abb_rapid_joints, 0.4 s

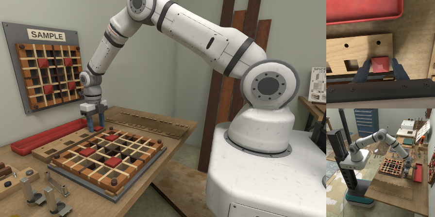R joints 8 55 81 0 44 0, 686 -93 32, 0 0 -100, -14 -99 0, 52. Torso joints 530. Base. Camera 163 481 361, 31 -90 -31, -94 -33 1
MoveAbsJ [8.5,54.7,81.1,0.0,44.3,-0.3], vmax, fine, tool0;
g_MoveTo 51.8;
Set_torso [529.8];
Set_base [0.0,0.0,0.0];

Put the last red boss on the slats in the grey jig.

MoveAbsJ [8.5,54.7,81.0,0.0,44.5,-0.3], vmax, fine, tool0;
g_MoveTo 26.8;
